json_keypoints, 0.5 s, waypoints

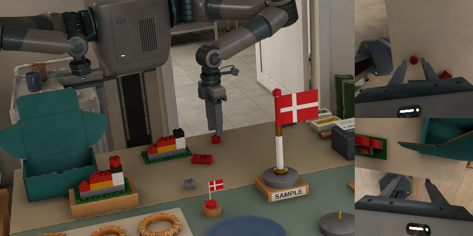R 402 -284 140, 1 -1 -100, -13 -99 0, 80. L 525 117 47, 1 0 -100, 100 0 1, 50. Base. Camera 2251 -619 832, -88 31 -36, 37 92 -10
{"right": {"points": [401.9, -283.8, 259.9, 408.9, -234.7, 139.7, 396.1, -334.3, 140.1]}, "left": {"points": [524.5, 116.7, 167.4, 560.4, 116.5, 47.6, 490.0, 116.7, 47.1]}, "base": [0.0, 0.0, 0.000]}

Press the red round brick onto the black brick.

{"right": {"points": [402.2, -283.4, 259.9, 409.0, -234.6, 139.5, 396.0, -334.2, 140.3]}, "left": {"points": [524.3, 115.4, 149.7, 560.2, 115.2, 29.9, 489.8, 115.4, 29.5]}, "base": [0.1, -0.7, -0.001]}
